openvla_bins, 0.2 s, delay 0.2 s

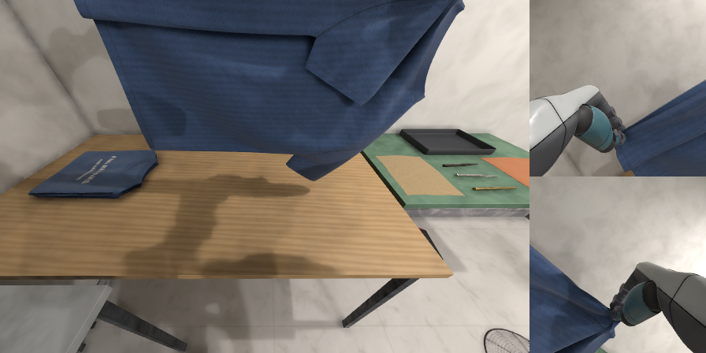R 314 -347 262, 10 25 96, -8 -96 26, 0, tips 21 47 154, 31 63 155, 6 62 155. L -287 -345 261, 0 26 97, 0 97 -26, 0, tips 23 -46 153, 30 -64 155, 6 -60 153. Base. Head 0 40. Camera 471, 0 -76 -64

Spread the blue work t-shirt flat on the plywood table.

128 138 130 128 128 128 0 126 117 133 129 135 131 127 132 130 128 138 129 128 128 128 0 128 128 128 128 128 128 128 128 128 128 128 128 128 128
